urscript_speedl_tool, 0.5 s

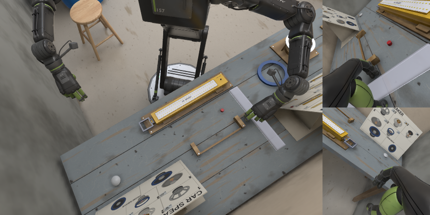R -424 795 404, 0 100 0, 50 0 -87, 42, tips 15 18 124, 23 75 125, 6 75 125, -10 41 66, -21 39 60. L 352 937 329, -1 100 -1, 87 1 49, 59, tips 15 -9 124, 24 -83 125, 6 -84 125, -10 -40 66, -21 -39 60. Base. Camera 951, -8 93 37, 100 8 0

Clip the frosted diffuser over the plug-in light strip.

speedl(in_tool([0.000, 0.000, 0.000, 0.00, 0.00, 0.00]), a=5) # right
rq_move(143) # right
set_thumb([0.000, 0.000, 0.000]) # right
set_index([0.000, 0.000, 0.000]) # right
set_middle([0.000, 0.000, 0.000]) # right
set_ring([0.000, 0.000, 0.000]) # right
set_little([0.000, 0.000, 0.000]) # right
speedl(in_tool([0.000, 0.000, 0.000, 0.00, 0.00, 0.00]), a=5) # left
rq_move(124) # left
set_thumb([0.001, -0.008, 0.002]) # left
set_index([0.000, 0.013, 0.000]) # left
set_middle([0.000, 0.012, 0.000]) # left
set_ring([0.000, 0.000, 0.000]) # left
set_little([0.000, 0.000, 0.000]) # left
set_base([0.000, 0.000, 0.000])
